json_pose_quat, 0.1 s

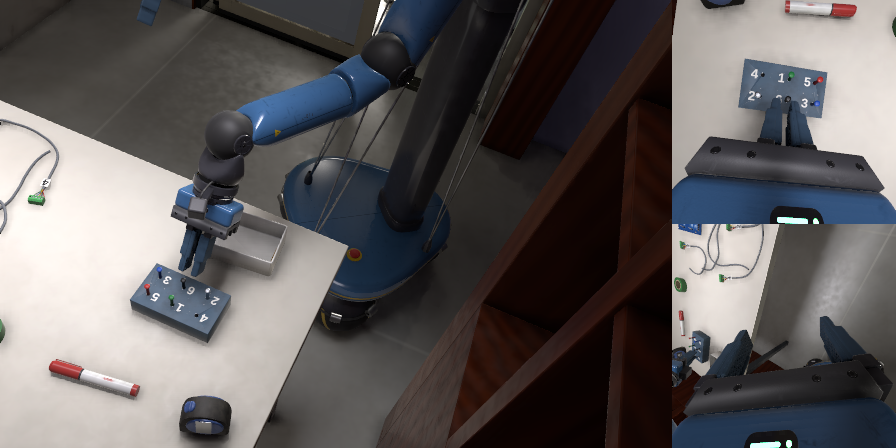R 612 -19 201, 41 28 -87, -10 -93 -35, 94. L 600 497 77, 32 42 -85, 78 -63 -1, 12. Camera 654 1027 884, -30 -55 -78, -95 28 17
{"right": {"position": [0.612, -0.019, 0.201], "rotation": [0.164, -0.962, 0.086, -0.200], "gripper": 0.094}, "left": {"position": [0.600, 0.497, 0.077], "rotation": [0.124, -0.868, -0.413, -0.246], "gripper": 0.012}}

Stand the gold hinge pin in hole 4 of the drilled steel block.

{"right": {"position": [0.612, -0.019, 0.202]}, "left": {"position": [0.559, 0.482, 0.098], "rotation": [0.125, -0.873, -0.428, -0.196]}}
